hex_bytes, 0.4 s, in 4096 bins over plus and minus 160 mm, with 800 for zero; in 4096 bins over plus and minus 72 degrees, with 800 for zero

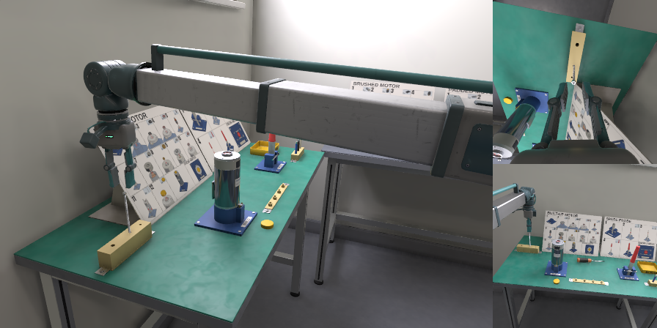R -277 320 738, 3 100 -1, -99 3 16, 26. Base. Camera 500, 1 35 94, 100 -2 0

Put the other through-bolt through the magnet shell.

8037EE8D1800800800BB1800800800
